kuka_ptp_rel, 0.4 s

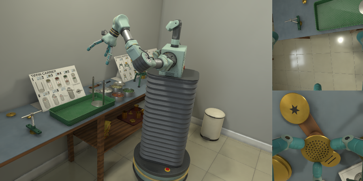R joints 38 92 -70 75 -98 69 140, 279 -696 829, 1 -1 -100, 100 2 1, 49, tips 0 -33 136, 28 16 135, -28 16 135. L joints 119 76 -71 103 -152 147 -127, 423 498 1262, 47 14 -87, 3 -99 -14, 142, tips 0 82 147, 71 -41 147, -71 -41 147. Torso joints 382. Base. Camera -127 1678 1564, 23 -90 -38, -96 -28 7

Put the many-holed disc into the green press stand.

R: PTP_REL {A1 7.60, A2 8.89, A3 3.18, A4 19.38, A5 -12.11, A6 4.65, A7 7.51}
R: GRIP(34.5)
L: PTP_REL {A1 0.03, A2 -0.10, A3 -0.03, A4 -0.10, A5 -0.08, A6 0.06, A7 -0.06}
